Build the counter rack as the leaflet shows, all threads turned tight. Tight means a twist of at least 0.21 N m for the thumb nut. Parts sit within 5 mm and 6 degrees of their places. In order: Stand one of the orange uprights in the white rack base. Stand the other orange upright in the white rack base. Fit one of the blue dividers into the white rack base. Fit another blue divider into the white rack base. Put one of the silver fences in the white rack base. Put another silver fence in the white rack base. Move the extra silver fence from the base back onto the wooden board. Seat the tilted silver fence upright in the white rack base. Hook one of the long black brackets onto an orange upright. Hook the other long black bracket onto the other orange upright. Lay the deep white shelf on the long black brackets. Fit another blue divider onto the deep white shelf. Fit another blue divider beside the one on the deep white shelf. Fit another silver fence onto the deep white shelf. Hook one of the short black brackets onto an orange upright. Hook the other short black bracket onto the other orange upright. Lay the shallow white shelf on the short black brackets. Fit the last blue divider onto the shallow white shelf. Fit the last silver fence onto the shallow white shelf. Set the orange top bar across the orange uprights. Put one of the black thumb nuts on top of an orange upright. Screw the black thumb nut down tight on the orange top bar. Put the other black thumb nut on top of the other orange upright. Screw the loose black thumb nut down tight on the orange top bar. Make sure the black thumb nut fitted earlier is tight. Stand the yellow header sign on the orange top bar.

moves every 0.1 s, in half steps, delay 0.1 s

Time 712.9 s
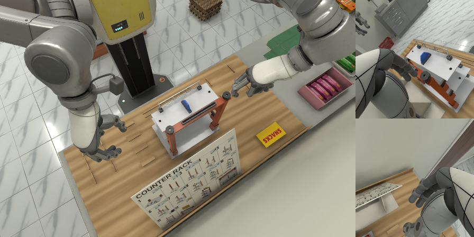C569 R458615277529594516461527412038t514524634i526578636m507578635r489543571e369549326 L554631321500600500598500519081t511498634i526401636m507401635r489456571e567602405

L537552496498462500500e520524533
L531558495498462500500e519528528
L530562497498462500500
L530562497500462500500
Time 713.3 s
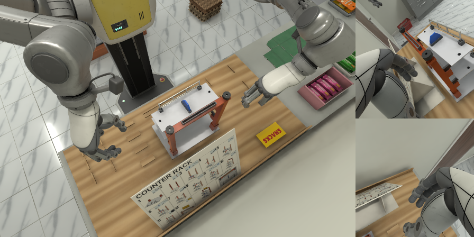C569 R458614278529594516461527412038t514524634i526578636m507578635r489543571e369549326 L563642320500600500589500545081t511498634i526401636m507401635r489456571e572607413

R500486502498496500500 L533556496498460500500
R500470504496492502500 L533554496498460500500
R511466509493484505500 L535548496498462498500
R534478520491476507500e532484500 L537546496498462498500
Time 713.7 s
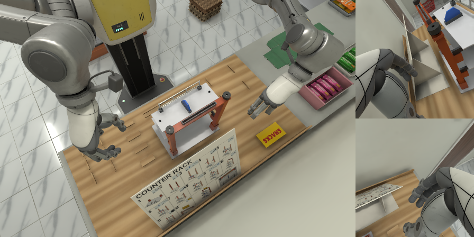C569 R458612278528595516463526411038t514524634i526578636m507578635r489543571e369549327 L570655318500600500572500569081t511498634i526401636m507401635r489456571e576613419

R551498528491472509500 L541548497498462500500
R557516533489468509500 L541546495498462500500
R559530533489466509500 L541546495500462500500
R555532532489466509500 L541542495498462498500
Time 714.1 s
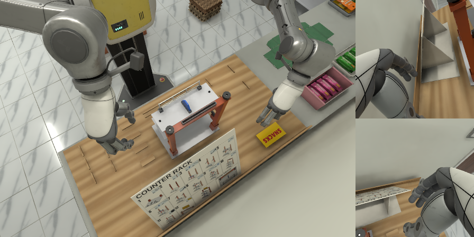C569 R465610282520597514477519404038t514524634i526578636m507578635r489543571e375546327 L577664317500600500553500585081t511498634i526400636m507400635r489456571e578617424

R553534532489468507500e549504492 L539544496498462498500
R551538532489468507500e549504492 L537544496498462500500
R549540530489468507500e550508490 L537546496498462500500
R547544528489466507500 L537548494500460498500
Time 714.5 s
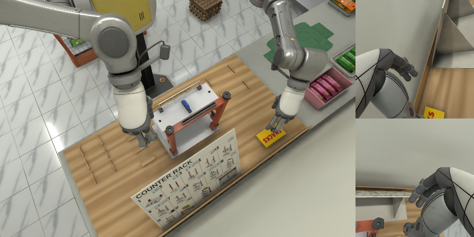C569 R477618288510599510501510400038t514524634i526578636m507578635r489543571e385547325 L586673316500600500528500596081t511498634i526400636m507400635r489456571e578620426

R539548525489468507500 L535550494500460498500
R528548519489472507500 L531550495498462498500
R515546512491478505500 L529550495498462498500e493526489
R505538507496484502500 L529550495500462498500e490526483
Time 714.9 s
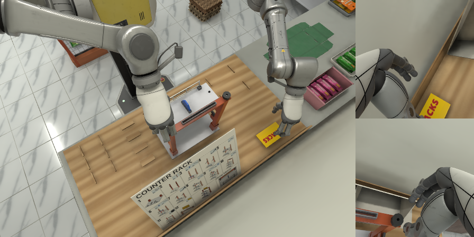C569 R487628293502600503524502403038t514524634i526578636m507578635r489543571e393549323 L595684314500600500499500600081t511498634i526400636m507400635r489456571e578625426

R498526502498492500500 L525554497500462498500e488536481
R496512500500496500500 L521556496500460498500e486542480
L517556496498462498500e484544478
L512558499498462498500
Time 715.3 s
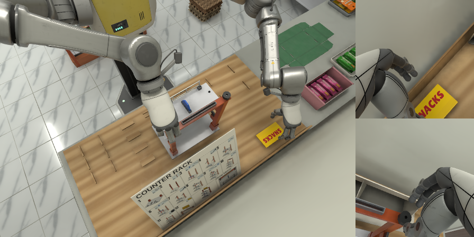C569 R489635294500600500534500406038t514524634i526578636m507578635r489543571e394552320 L602697313500600500468500595081t511498634i526400636m507400635r489456571e576631424

L506552501498466498500
L500548500500470498500
L498540500500480500500
L496534502
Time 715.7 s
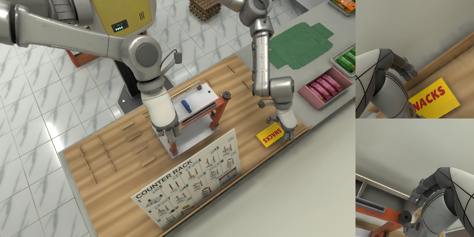C569 R489635294500600500534500406038t514524634i526578636m507578635r489543571e394552320 L604709313501600499446501584081t511498634i526400636m507400635r489456571e574640421

L498524502500498498500
hold
hold
hold
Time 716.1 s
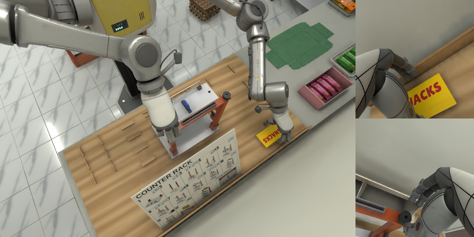C569 R489635294500600500534500406038t514524634i526578636m507578635r489543571e394552320 L604714313501600500442501582081t511498634i526400636m507400635r489456571e572644420

hold
hold
R496498500 L496496500
hold
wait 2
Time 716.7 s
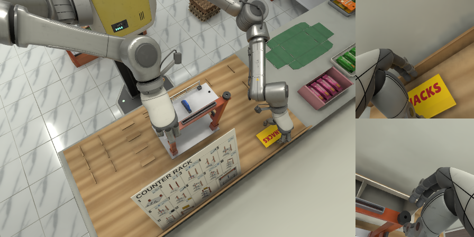C569 R488635293500600500534500406038t514524634i526578636m507578635r489543571e394552320 L604714313501600500442501582081t511498634i526400636m507400635r489456571e572644420

R498516504
R496534504
R496536502
R496528502
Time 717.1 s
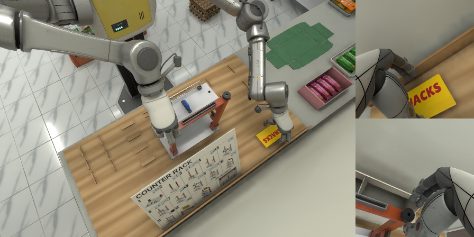C569 R488640294500600500534500406038t514524634i526578636m507578635r489543571e395554319 L604714313501600499442501582081t511498634i526400636m507400635r489456571e572644420

R498514502
hold
hold
hold
Rt500503500i500496500m500496500
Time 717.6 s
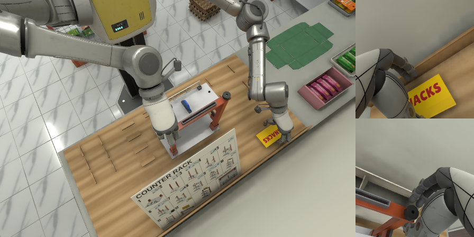C569 R488642294500600500534500406038t514524634i526578636m507578635r489543571e396556318 L604714313501600499442501582081t511498634i526400636m507400635r489456571e572644420

Rt501504500i500494500m500495500
Ri500494500m500495500
Rt501503501i500494500m500495500
Rt500503501i500494500m500495500
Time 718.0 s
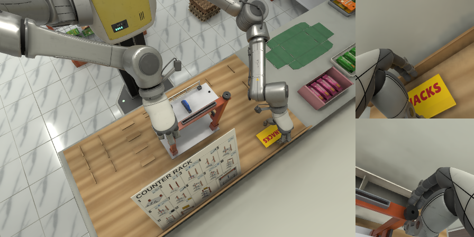C569 R488643294500600500534500406030t515527634i526572636m507574635r489543571e396556318 L604714313501600500442501582081t511498634i526400636m507400635r489456571e572644420

Rt501504500i500494500m500495500
Rt501506500i500499500m500495500
Rt500501500m500495500
Rt501507498i499494498m500497498
Rt502519494i498487496m500492496r500500497
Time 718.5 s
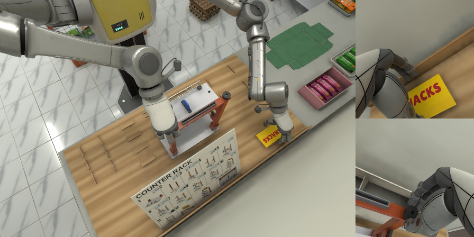C569 R488642294500600500534500406022t515530635i526569636m507568636r489543571e395556318 L604714312501600500442501582081t511498634i526400636m507400635r489456571e572644420

Rt503526491i498485495m499489494
R498498504t502524492r500500497
Rt502524492r500500497
R498498502498502500500t502525491i497485495m500489495r500500497
Rt503528489i496483494m500487494r500500497
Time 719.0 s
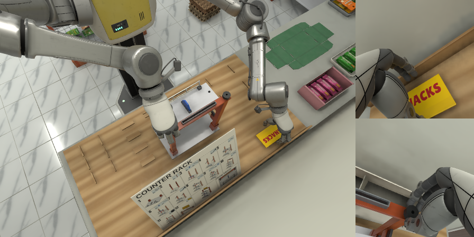C569 R488643294500600500534500406019t515532634i527567636m506567635r489544567e395556318 L604714312501600500442501582081t511498634i526400636m507400635r489456571e572644420

R498498502500502500500t503531488i496482494m500486494r500501497
Rt503533487i496481493m499485493r500501497
R498498502500502500500t503533487r500501497
Rt503533487r500501497e510498503
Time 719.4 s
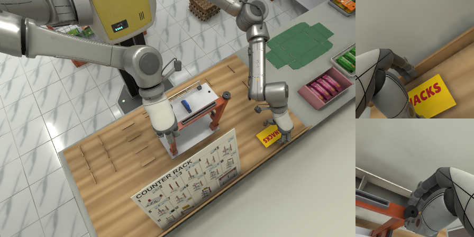C569 R488643294500600500533500406019t516532634i526567636m507567635r489545563e396556318 L604714312501600500442501582081t511498634i526400636m507400635r489456571e572644420

R498498502500502500500t503533487
Rt503533487r500501499
Rt503533487r500501499
Rt503533487
Rt503533487
Rt503533487
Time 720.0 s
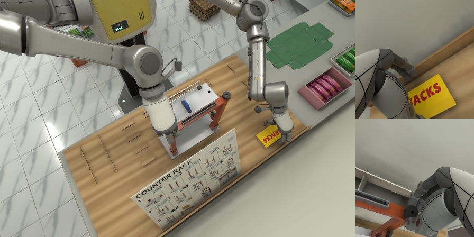C569 R488643294500600500532500405019t516532634i526567636m506567635r489546560e396555318 L604714312501600500442501582081t511498634i526400636m507400635r489456571e572644420

R498498502500506500500t503533487
R498498502500512500500t503533487
R498498502500522500500t503533487m499486494
R500498504500532500500t503533486
R500498504500538500500t503533486i496481493
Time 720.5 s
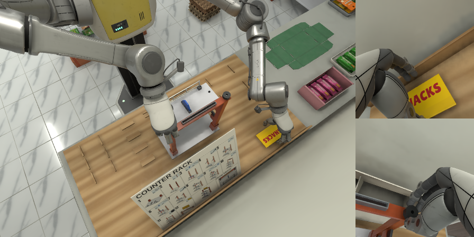C569 R488643293500600500524500403018t515532634i527567636m506566635r489546560e398555319 L604714313501600500442501582081t511498634i526400636m507400635r489456571e572644420

R500498502500538500500t503533487
R498498502500534502500t503532487e545494513
R496498502500528502500t502532487m501485493
R496498502500518500500t502532487
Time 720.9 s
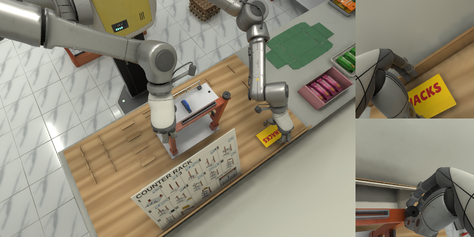C569 R488643294500600500499500400017t516533634i527565635m505567635r489546560e406553321 L604714313501600500442501582081t511498634i526400636m507400635r489456571e572644420

R496498502500508500500t502532487
Rt502532487
Rt502532487
R496498502t502532487
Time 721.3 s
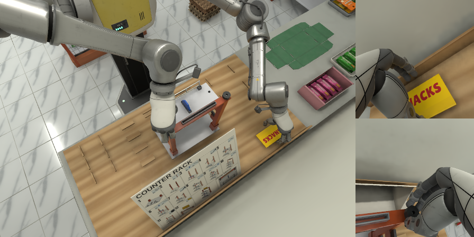C569 R488643294500600500491500400017t516533634i527565635m507568635r489546560e409553322 L604714313501600500442501582081t511498634i526400636m507400635r489456571e572644420

R496498502500506500500t502532487
R494498499500514500500t502532487
R494498499500522498500t502532487
R494498501500532500500t502532487i496484494
R496498502500534500500t502532487
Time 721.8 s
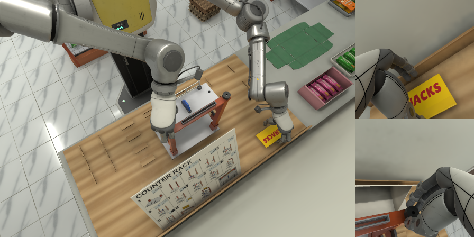C569 R488643294500600500485500401018t516532634i527565635m507568635r489546560e410553323 L604714313501600499442501582081t511498634i526400636m507400635r489456571e572644420

R496498502500528500500t502532487
R494498501500518500500t502532487
R494498501500510500500t503532487
Rt503532487
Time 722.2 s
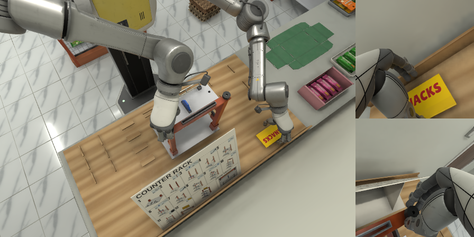C569 R488643294500600500465500406018t516532634i528564635m508568635r489546560e415553324 L604714313501600500442501582081t511498634i526400636m507400635r489456571e572644420

Rt503532487
Rt503532487
Rt501517495i497492497m499491497
Rt500499500i500499500m500499500
Ri500501500m500501500
hold
Rt500500499i499501500m500501500
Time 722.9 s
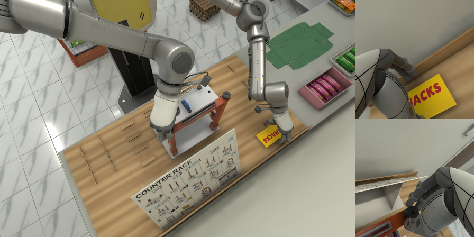C569 R488642294500600500464500407021t515530634i528566636m508569636r489546560e416553324 L604714313501600499442501582081t511498634i526400636m507400635r489456571e572644420

Rm500501500
Rt499496500i500504500m500505500r500500501
Rt499493500i499511499m500508500r500498505
Rt498491500i499515498m499510499r500499506
Rt499495500i498510499m499506499r500499506
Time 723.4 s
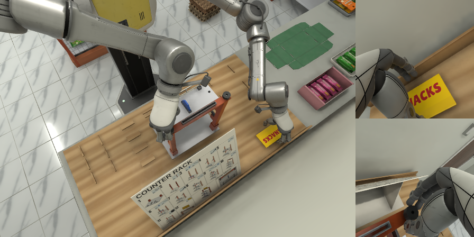C569 R488642294500600500463500407030t515527634i528571636m508574636r489546561e416553324 L604714313501600499442501582081t511498634i526400636m507400635r489456571e572644420

Ri499503500m499502500r500499506
R498500500r500499505
hold
hold
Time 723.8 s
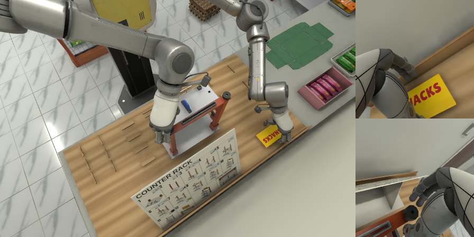C569 R488643294500600500463500407043t514521634i526581635m507580635r489544570e416553324 L604714313501600499442501582081t511498634i526400636m507400635r489456571e572644420

hold
R496478502e503494508
R496460502
R498450502
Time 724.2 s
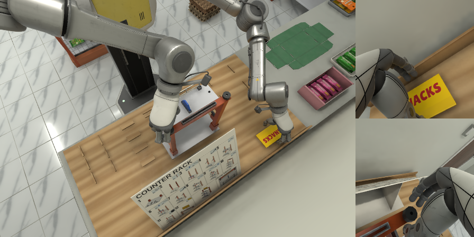C569 R488641293500600500463500407042t514521634i526580635m507580635r489544571e416552325 L604714312501600500442501582081t511498634i526400636m507400635r489456571e572644420

R498454502
R496470500
R496488500
hold
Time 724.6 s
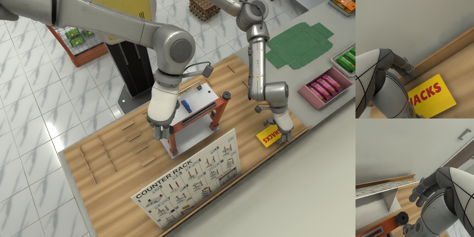C569 R488632294500600500463500407042t514521634i526580635m507580635r489544571e413549327 L604714313501600499442501582081t511498634i526400636m507400635r489456571e572644420

hold
hold
Rt500497501i499504502m500496498
Rt498487502i496515503m499481486
Rt496478501i495523501m499469465
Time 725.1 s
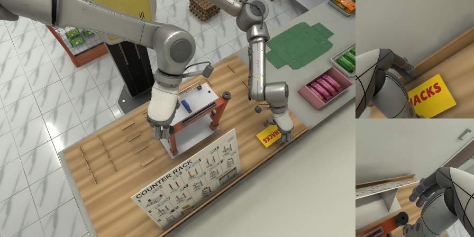C569 R488633294500600500463500407044t513520634i526583636m507577634r489544571e413549327 L604714313501600499442501582081t511498634i526400636m507400635r489456571e572644420

Rt496477499i492524498m500474455
Rt497481497i493517496m501488462
hold
Rm500500492
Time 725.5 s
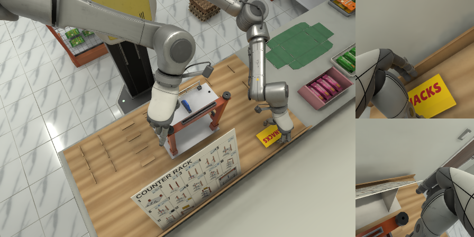C569 R488633294500600500463500407067t510496634i518610635m506547588r489544571e413549327 L604714313501600500442501582081t511498634i526400636m507400635r489456571e572644420

Ri500504499
Rt500499500m500500499 L496500502
L496512498
L496526496498500500500
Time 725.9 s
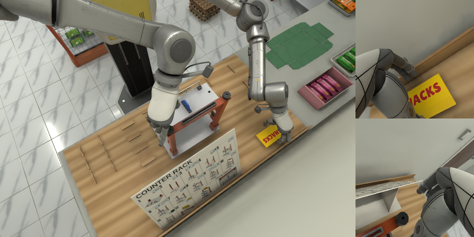C569 R488633294500600500463500407073t509490633i516611635m506547580r489544571e413549327 L604715313501600499442501582081t511498634i526400636m507400635r489456571e572644420

L494534495
L496534498
L496528500e486512480
L498518502500500500500e490506485
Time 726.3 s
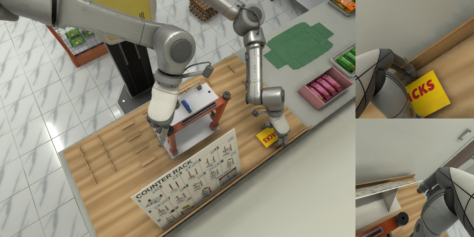C569 R488633293500600500463500407074t509490633i516612634m506547580r489544571e413549327 L603722311501600499442501582081t511498634i526400636m507400635r489456571e569648418

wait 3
L498500502
hold
L496502502
hold
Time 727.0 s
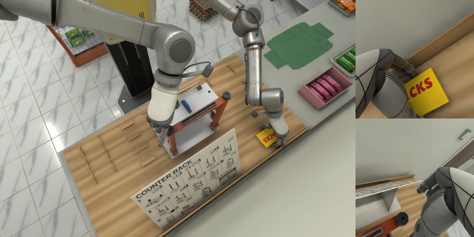C569 R488633294500600500463500407074t509490633i516612634m506547580r489544571e413549327 L603724311501600499442501582081t511498634i526400636m507401635r489456571e569649417

hold
Lt500497500i500503500m500504500
Lt501495500i500504500m500505500
Li500504500
Li500504500m500505500
Lt501494500i500504500m500505500
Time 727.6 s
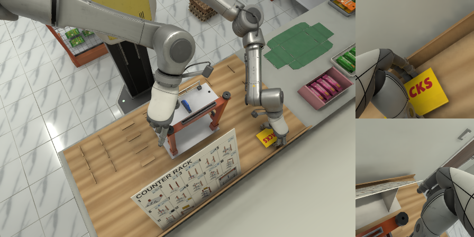C569 R488633294500600500463500407074t509490633i516612634m506547580r489544571e414549327 L603724311501600499442501582077t511497634i525404636m507403635r489456571e569649417

Li500504500m500505500
Lt501494500i500504500m500505500
Lt500498500i500499500m500505500
Li500499500m500505500
Lm500505500
Lt500494501i500501500m500501500
Lt501486501i500505500m500505500r500500498
Lt501478500i499509500m500508499r500500497
